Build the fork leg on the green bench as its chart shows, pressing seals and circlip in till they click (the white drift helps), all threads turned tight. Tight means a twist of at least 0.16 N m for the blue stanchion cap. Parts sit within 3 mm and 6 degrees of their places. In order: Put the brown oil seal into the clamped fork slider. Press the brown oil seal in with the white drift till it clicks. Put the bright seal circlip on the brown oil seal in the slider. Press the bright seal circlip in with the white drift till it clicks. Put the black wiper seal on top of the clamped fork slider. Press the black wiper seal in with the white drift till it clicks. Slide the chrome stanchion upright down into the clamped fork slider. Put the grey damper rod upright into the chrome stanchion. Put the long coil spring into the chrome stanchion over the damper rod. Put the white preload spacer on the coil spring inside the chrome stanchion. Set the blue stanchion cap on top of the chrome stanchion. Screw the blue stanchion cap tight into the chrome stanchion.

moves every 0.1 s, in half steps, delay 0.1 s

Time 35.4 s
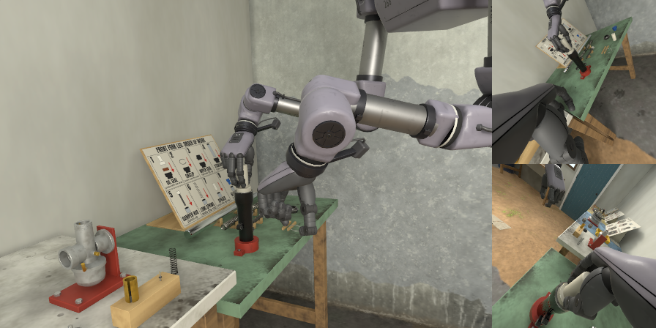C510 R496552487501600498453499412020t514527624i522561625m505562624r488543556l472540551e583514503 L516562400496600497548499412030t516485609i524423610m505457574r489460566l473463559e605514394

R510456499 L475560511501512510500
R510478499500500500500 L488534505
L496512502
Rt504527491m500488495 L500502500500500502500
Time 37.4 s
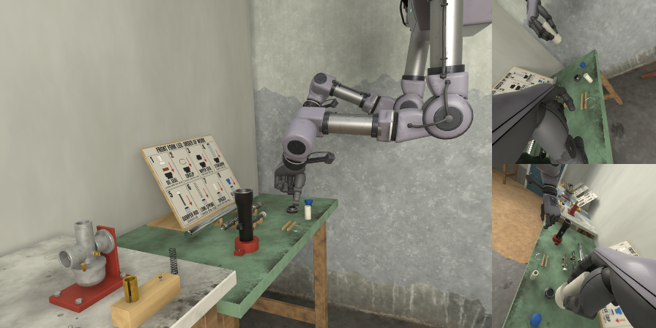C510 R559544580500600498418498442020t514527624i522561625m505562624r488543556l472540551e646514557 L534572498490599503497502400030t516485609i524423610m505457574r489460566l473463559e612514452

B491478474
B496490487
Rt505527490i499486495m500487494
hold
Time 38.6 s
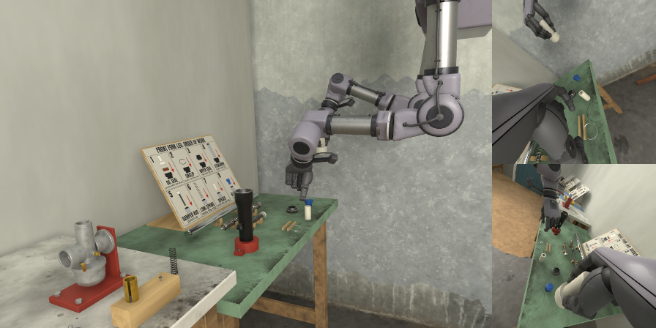C510 R571544590500600498415499448020t516527624i522561625m505562624r488543556l472540551e653514561 L539578512487599505487504401030t516485609i524423610m505457574r489460566l473463559e610514460

L480576529508514508500
L483558521506510508500
L491534514504506506500
hold
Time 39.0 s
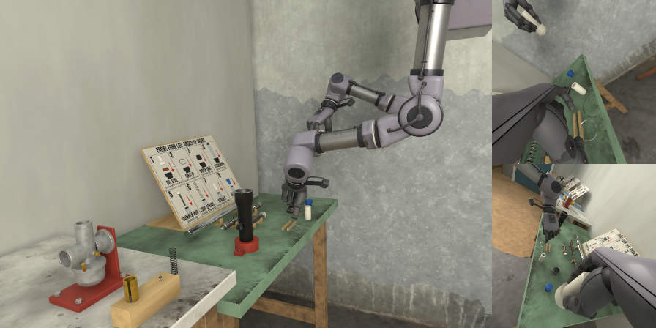C510 R571544590500600498415499448020t515527624i522561625m505562624r488543556l472540551e653514561 L535593518483598511477507403030t516485609i524423610m505457574r489460566l473463559e602514463

hold
hold
L500520500
L500540502
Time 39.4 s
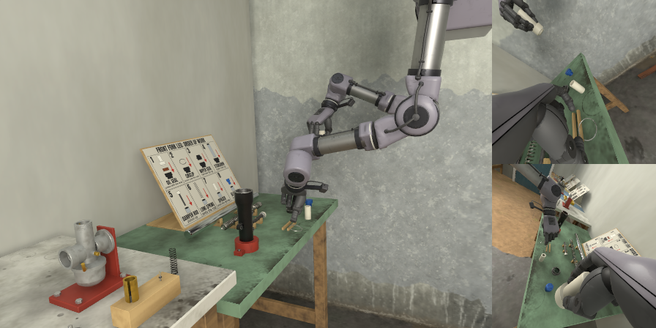C510 R571544590500600498415499448020t515527624i522561625m505562624r488543556l472540551e653514561 L534593518482598512477508403030t516485609i524423610m505457574r489460566l473463559e602514464

L498544502
L496536502
L498522502
hold
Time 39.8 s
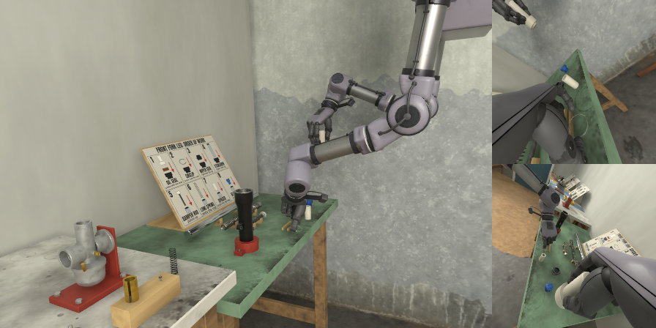C510 R571544590500600498415499448020t515527624i522561625m505562624r488543556l472540551e653514561 L534602519482598512477508403030t516485609i524423610m505457574r489460566l473463559e597513465

hold
hold
Lt500499500i500501500
Lt500495500i500504500
Li500505500
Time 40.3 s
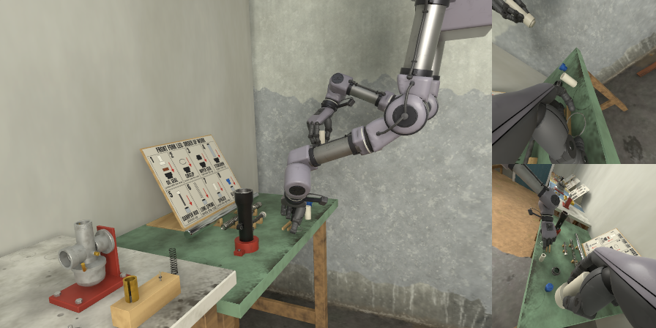C510 R571544590500600498415499448020t515527624i522561625m505562624r488543556l472540551e653514561 L534602519482598512477508403029t516484609i524424610m505457574r489460566l473463559e597513466

Lt500496500i500505500
Lt500496500i500505500
Li500505500
Li500503500
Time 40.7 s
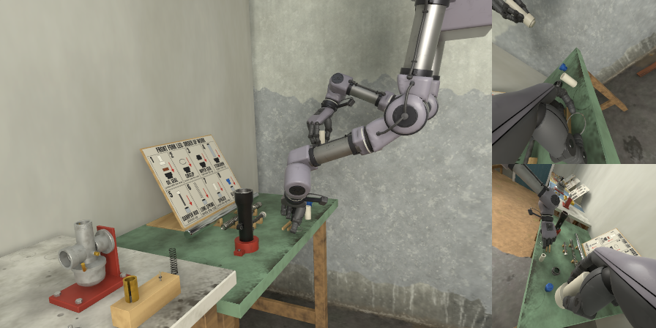C510 R571544590500600498415499448020t515527624i522561625m505562624r488543556l472540551e653514561 L534602519482598512477508403021t516479609i523430610m505457574r489460566l473463559e597513466

Lt500499499i500503498m500500499r500500499l500500499
Lm500500497r500500497l500500498
hold
Li500502499m500500497r500500497l500500498
Lm500500497r500499498l500499498
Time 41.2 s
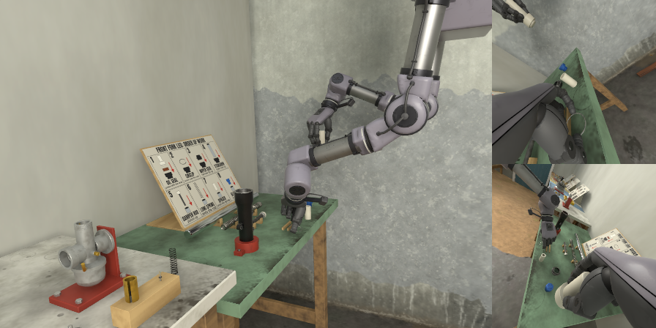C510 R571544590500600498415499448020t515527624i522561625m505562624r488543556l472540551e653514561 L534602519482598512477508403022t515480609i523430609m505456570r489460562l473463557e597513466

hold
L500498500
L500492500
L500486500
L500482500
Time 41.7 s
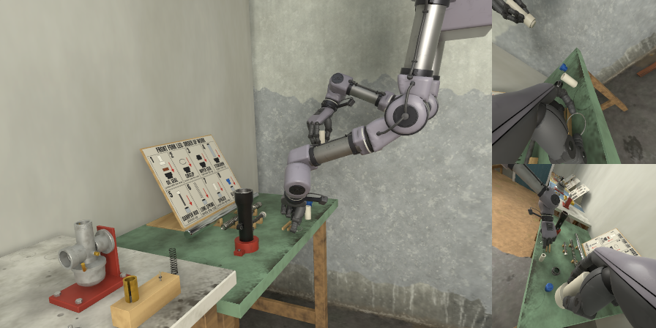C510 R571544590500600498415499448020t515527624i522561625m505562624r488543556l472540551e653514561 L534601519482598512477508403022t515480609i523430609m505456569r488459561l473462556e598513465

L500480500
L500480500
L500484500
L500490500
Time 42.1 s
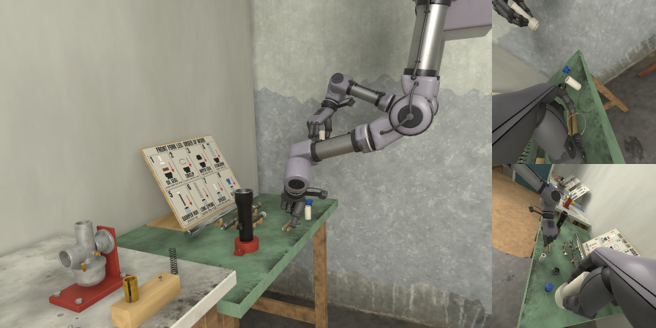C510 R571544590500600498415499448020t515527624i522561625m505562624r488543556l472540551e653514561 L534597519482598512477508403022t515480609i523430609m505456569r488459561l473462556e600514464

hold
L500498500
hold
L496498498
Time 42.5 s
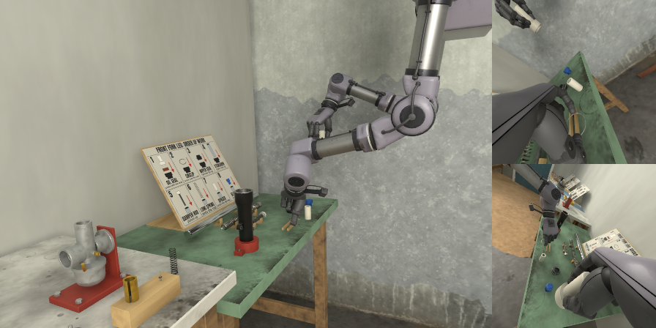C510 R571544590500600498415499448020t515527624i522561625m505562624r488543556l472540551e653514561 L534596519482598512477508403022t515480609i523430609m505456569r488459561l473462556e601514464

L486484491500496498500
L473464484502490496500
L459444476502484494500
L450430469500478492500
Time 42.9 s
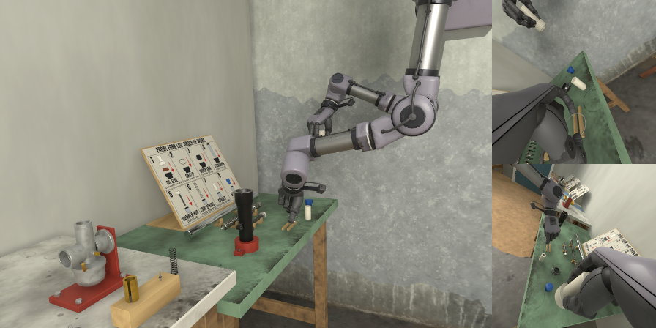C510 R571544590500600498415499448020t515527624i522561625m505562624r488543556l472540551e653514561 L530591517483598512482509402022t515480609i523430609m505456569r488459561l473462556e600514461

L444422465499476490500
L442420463498474492500
L442418459496474494500
L446420457494472494500
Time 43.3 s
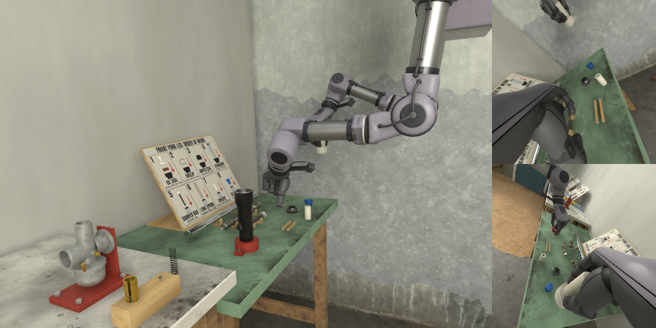C510 R571544590500600498415499448020t515527624i522561625m505562624r488543556l472540551e653514561 L519574509487599508500508400022t515480609i523430609m505456569r488459561l473462556e595513453

L447420453492472496500
L445422449490472495500
Rt502526491m500487493 L437442442492476492500
L433466442495480486500
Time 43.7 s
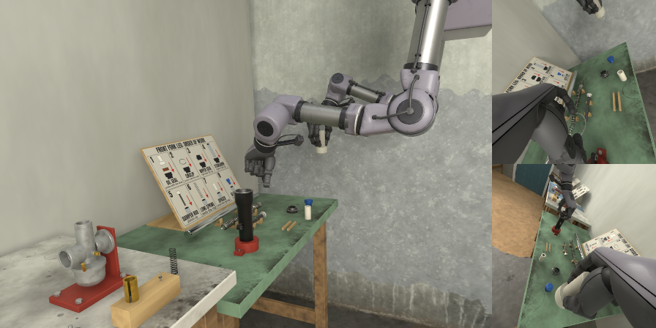C510 R571544590500600498415499448020t515527624i522561625m505562624r488543556l472540551e653514561 L507558498491600500521502402022t515480609i523430609m505456569r488459561l473462556e587511444

L437490446499486484500
L450504457503492486500
L473508476502498492500
L490504491
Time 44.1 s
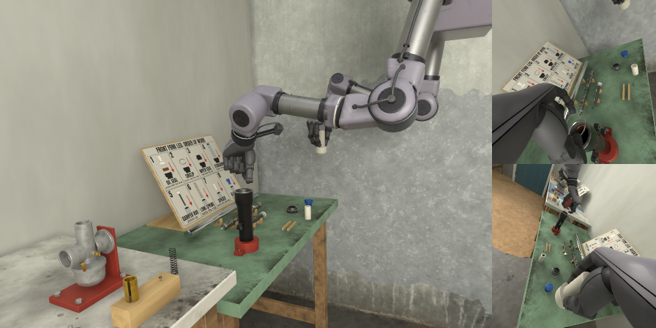C510 R571544590500600498415499448020t515526624i522561625m505561624r488543556l472540551e653514561 L496556488501600500529499404022t515480609i523430609m505456569r488459561l473462556e576506439

L500500500500500500500
hold
L500502500
L500508502498500500500
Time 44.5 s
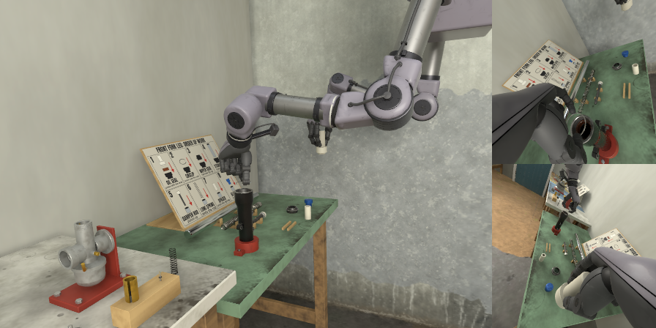C510 R571544590500600498415499448020t515526624i522561625m505561624r488543556l472540551e653514561 L495556487501600500529499404022t515480609i523430609m505456569r488459561l473462556e576506439

L500514502
L500516502498500498500
L500516500
L500512502
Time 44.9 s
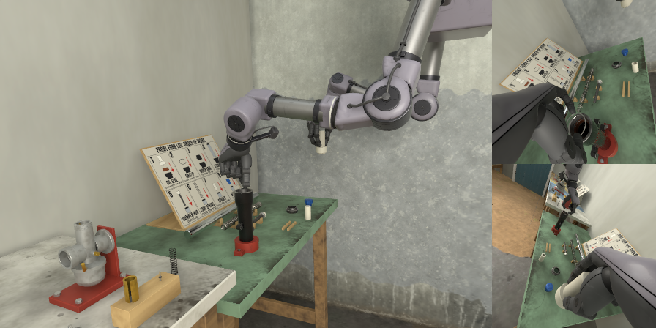C510 R571544590500600498415499448020t515526624i522561625m505561624r488543556l472540551e653514561 L495559487503600498529498404022t515480609i523430609m505456569r488459561l473462556e575506441

L502508502
L502506500
L500506498
L500504500
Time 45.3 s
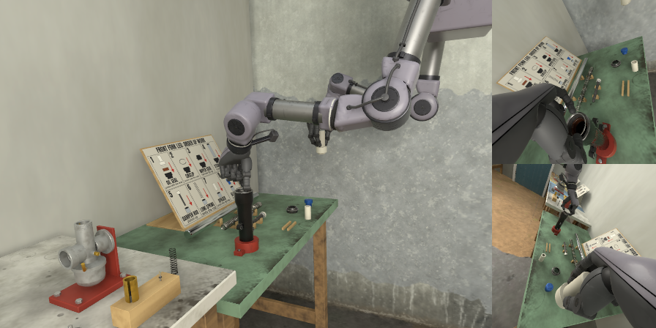C510 R571544590500600498415499448020t515526624i522561625m505561624r488543556l472540551e653514561 L495561488503600498529498404022t515480609i523430609m505456569r488459561l473462556e575507441

hold
hold
hold
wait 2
Li500501500
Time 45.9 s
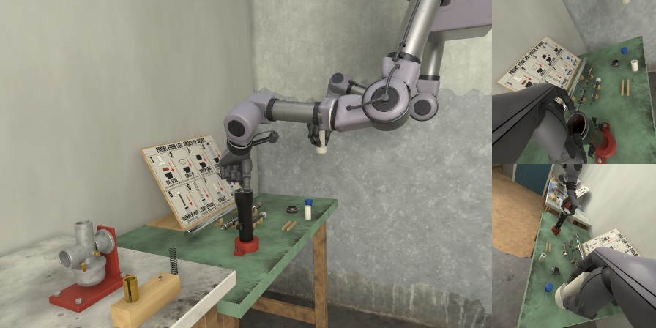C510 R571544590500600498415499448020t515526624i522561625m505561624r488543556l472540551e653514561 L495561488503600498529498404022t515480609i523430609m505456569r488459561l473462556e575507441

Lt499500500i500501500
Lt500501500i500499500
hold
Lt500502500i500498500
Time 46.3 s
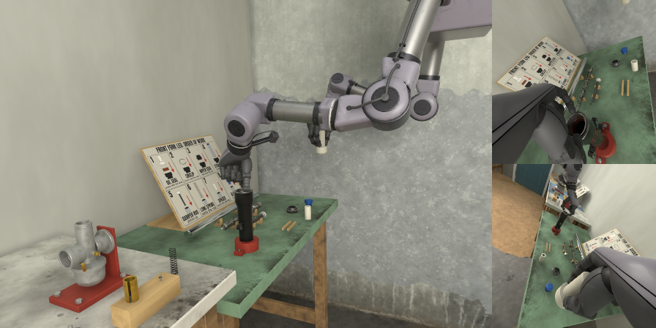C510 R571544590500600498415499448020t515526624i522561625m505561624r488543556l472540551e653514561 L495561488503600498529498404023t515480609i523429609m505456569r488459561l473462556e575507441

Lt500504500i500495500m500500503r500501502l500500502
Li500494500m500500504r500501503l500501503
Lm500500504r500501504
Lm500500503
